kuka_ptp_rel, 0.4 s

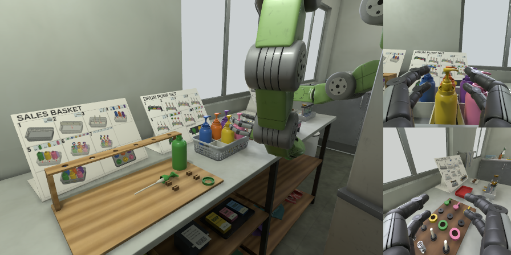R joints 2 -27 76 36 98 39 -22, 655 -347 1062, 80 -55 -25, -57 -82 0, 68, tips 19 -42 147, 18 42 147, -18 42 147, -18 -42 147. L joints -62 -15 27 55 41 105 -8, 452 19 1011, 92 32 23, 33 -94 2, 65, tips 18 40 147, 18 -40 146, -18 -41 146, -18 41 146. Torso joints 837. Base. Camera -284 589 1276, 86 -40 -31, -42 -91 0

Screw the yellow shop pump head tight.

R: GRIP(67.9)
L: PTP_REL {A1 0.02, A2 -15.39, A3 10.12, A4 19.83, A5 21.07, A6 -15.42, A7 5.75}
